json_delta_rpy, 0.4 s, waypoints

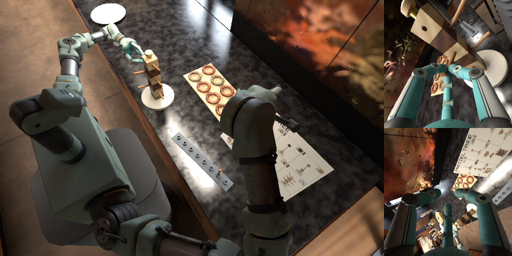R 520 -165 1428, 68 37 -64, -73 23 -64, 33, tips 0 -25 146, 21 12 147, -21 13 147. L 423 498 1104, 29 -93 -21, -92 -22 -32, 5, tips 0 9 145, 9 -6 146, -10 -6 145. Base. Camera 174 -362 1888, 27 42 -87, 84 -54 1

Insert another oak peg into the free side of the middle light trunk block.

{"right": {"position": {"x": -0.2, "y": 0.0, "z": 0.1}, "thumb": {"thumb_x": 0.0, "thumb_y": -0.4, "thumb_z": -0.6}, "index": {"index_x": -0.1, "index_y": -0.1, "index_z": 0.0}, "middle": {"middle_x": -0.7, "middle_y": -0.5, "middle_z": -0.7}}, "left": {"position": {"x": -0.3, "y": -10.5, "z": -4.0}, "rotation": {"roll": -0.1, "pitch": 0.1, "yaw": -0.1}, "grip": 0.00, "thumb": {"thumb_x": -1.0, "thumb_y": -7.9, "thumb_z": -4.0}, "index": {"index_x": -13.9, "index_y": 6.2, "index_z": -8.0}, "middle": {"middle_x": 12.5, "middle_y": 5.0, "middle_z": -7.0}}, "base": {"forward": 0.2, "left": 0.0, "turn_left": 0.0}}
